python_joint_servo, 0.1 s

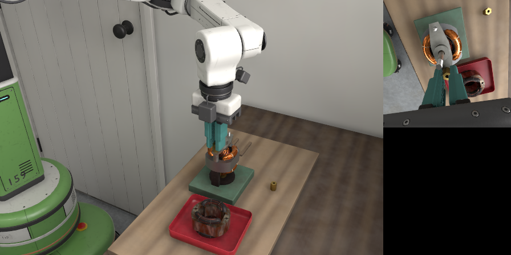R joints -71 79 97 93 -78 -84 58, 771 177 166, 0 0 -100, 99 16 0, 12. Torso joints 527. Camera 1235 -386 677, -58 61 -54, 74 68 -3
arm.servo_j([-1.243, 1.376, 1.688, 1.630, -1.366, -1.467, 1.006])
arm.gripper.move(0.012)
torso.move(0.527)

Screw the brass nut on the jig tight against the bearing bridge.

arm.servo_j([-1.238, 1.402, 1.716, 1.629, -1.391, -1.436, 1.482])
arm.gripper.move(0.000)
